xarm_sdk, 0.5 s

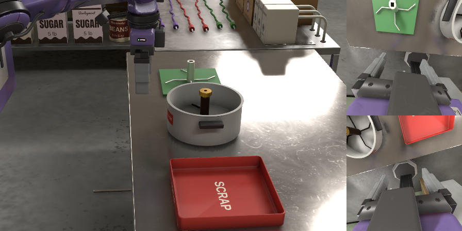R 480 -70 1121, 0 0 -100, 0 -100 0, 94. L 470 344 1095, 0 0 -100, 0 -100 0, 94. Base. Camera 542 -1156 1616, 0 88 -48, 100 1 2
right.set_servo_cartesian([480.3, -70.3, 1121.2, -179.8, -0.3, -0.1])
right.set_gripper_position(850)
left.set_servo_cartesian([470.4, 343.9, 1095.0, -179.9, -0.2, 0.0])
left.set_gripper_position(850)
base.move(0.0, 0.0, 0.0)

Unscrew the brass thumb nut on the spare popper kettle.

right.set_servo_cartesian([484.8, -67.0, 1118.9, -180.0, 0.0, -0.1])
left.set_servo_cartesian([473.8, 347.2, 1092.7, -180.0, 0.0, 0.0])
base.move(67.4, 5.8, 10.0)
